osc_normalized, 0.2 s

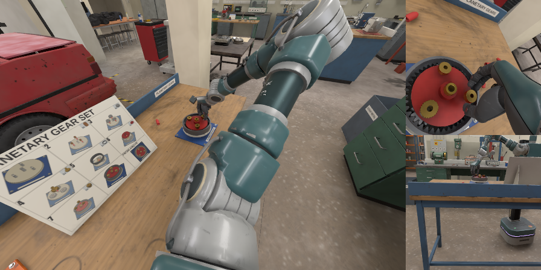R 188 -669 931, 1 0 -100, 60 -80 1, 33, tips 14 23 124, 24 70 125, 6 71 125, -10 41 63, -21 39 57. Base. Head -78 46. Camera 66 -85 1394, 14 -68 -72, -98 -21 0

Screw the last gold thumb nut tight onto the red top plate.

[-0.001, -0.010, 0.003, -0.010, 0.001, 0.169, 0.34, 0.004, 0.006, 0.000, 0.000, 0.000, 0.000, 0.000, -0.009, 0.001, 0.000, -0.003, 0.011, -0.003, 0.000, 0.007, 0.000, 0.000, 0.000, 0.000, 0.000]
